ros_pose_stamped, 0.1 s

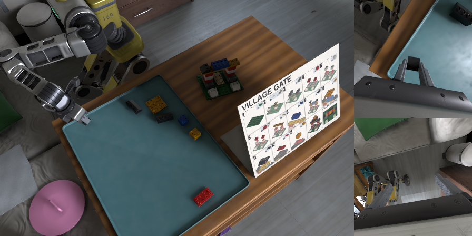R 281 -371 887, 0 0 -100, 0 -100 0, 110. L 227 407 839, -19 -8 -98, -39 92 0, 30. Base. Camera 202 1066 1735, -25 -44 -86, -83 55 -4
right_pose: {position: {x: 0.2811, y: -0.3709, z: 0.8869}, orientation: {x: -1.000, y: 0.000, z: 0.000, w: 0.000}}
right_gripper: {position: 0.1100}
left_pose: {position: {x: 0.2274, y: 0.4069, z: 0.8388}, orientation: {x: 0.200, y: -0.974, z: 0.021, w: 0.101}}
left_gripper: {position: 0.0304}
base: {forward: 0.0000, left: 0.0000, turn_left: 0.000}

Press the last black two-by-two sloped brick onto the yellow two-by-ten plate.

right_pose: {position: {x: 0.2810, y: -0.3706, z: 0.8870}, orientation: {x: -1.000, y: 0.000, z: 0.001, w: 0.000}}
left_pose: {position: {x: 0.1965, y: 0.4422, z: 0.8578}, orientation: {x: 0.162, y: -0.981, z: 0.017, w: 0.101}}
left_gripper: {position: 0.0204}
base: {forward: 0.0002, left: 0.0000, turn_left: 0.000}
